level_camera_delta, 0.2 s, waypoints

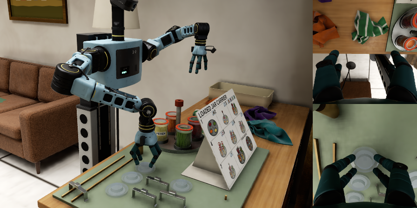R -25 565 1007, 0 100 0, 96 0 -29, 40, tips 19 -28 131, 19 28 131, -19 28 131, -19 -28 131. L 245 302 1586, 0 100 0, -52 0 -86, 112, tips 19 66 131, 19 -66 131, -19 -66 131, -19 66 131. Base. Camera 611, 1 31 95, 100 -3 0

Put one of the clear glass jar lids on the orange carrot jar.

R500512500500500500501t500500500i500500499m500500499r500500500 L500500501 B500500500
